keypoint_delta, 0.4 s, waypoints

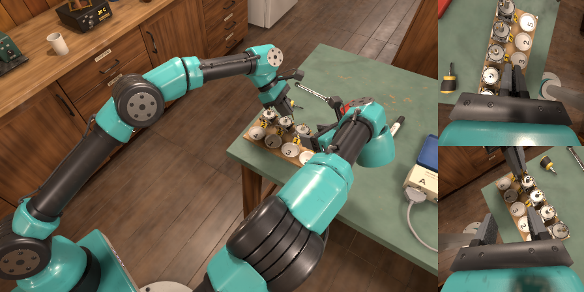R 213 660 509, -46 59 66, 84 4 55, 57. L 159 694 642, 52 76 -38, -53 -5 -84, 4. Camera 1692, -7 80 59, 100 9 0

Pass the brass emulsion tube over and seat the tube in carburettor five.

R480479491499545458572548480 L509500503477532546465530542
